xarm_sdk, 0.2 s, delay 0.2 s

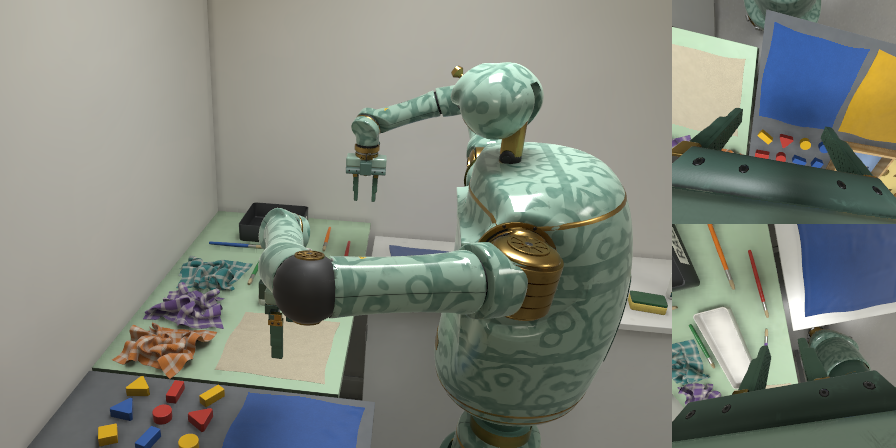R 365 -563 238, 0 1 -100, -100 -6 0, 39. L 442 103 206, 0 0 -100, -1 100 0, 110. Base. Camera 218 1037 857, 13 -91 -40, -99 -15 3
right.set_servo_cartesian([364.8, -563.0, 237.7, 179.8, 0.3, -86.4])
right.set_gripper_position(302)
left.set_servo_cartesian([441.5, 102.7, 206.0, -179.9, 0.1, -179.5])
left.set_gripper_position(850)
base.move(0.0, 0.0, 0.0)

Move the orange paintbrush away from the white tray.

right.set_servo_cartesian([365.7, -563.3, 199.0, 179.8, 0.3, -86.4])
left.set_servo_cartesian([441.5, 102.8, 206.2, -180.0, 0.0, -179.5])
